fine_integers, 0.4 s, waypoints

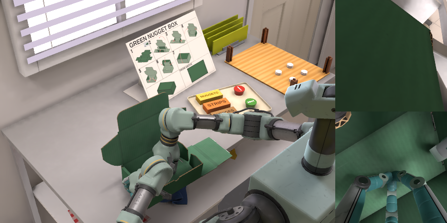R 537 23 17, 1 22 -97, 88 45 12, 0, tips 0 -5 145, 5 4 147, -5 5 145. L 545 141 22, 55 -1 -83, -70 53 -47, 7, tips 0 12 145, 13 -6 145, -8 -1 143. Base. Camera -269 710 1164, 58 -52 -63, -66 -75 0
53710,2257,1709,-15640,-25858,-3020,0,0,-452,14476,518,417,14737,-519,474,14534,54490,14085,2236,-12562,22836,-3842,654,0,1178,14451,1321,-596,14506,-752,-54,14293,0,0,0

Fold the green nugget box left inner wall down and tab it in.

53104,1598,7118,-15126,-25018,-4766,2922,0,1639,13136,-2380,-1386,12144,2177,-1258,12298,54959,13979,1934,-12490,22200,-3774,0,0,738,14248,354,-147,14059,-329,-199,14101,13,-3,-2
